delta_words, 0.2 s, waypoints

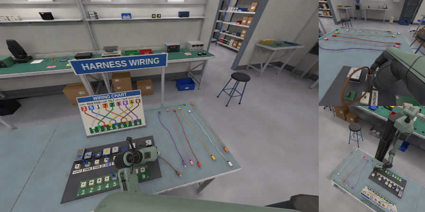R -65 738 369, -9 85 51, 99 5 9, 0, tips 19 42 148, 24 70 150, 8 54 76, -13 52 67. Base. Head -85 42. Camera 1580, 0 67 74, 100 0 0

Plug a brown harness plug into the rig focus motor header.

R left 1 down 10 away 1 tipnear 1 close 1t504527489i502473488m500500500r500500500 B500500500
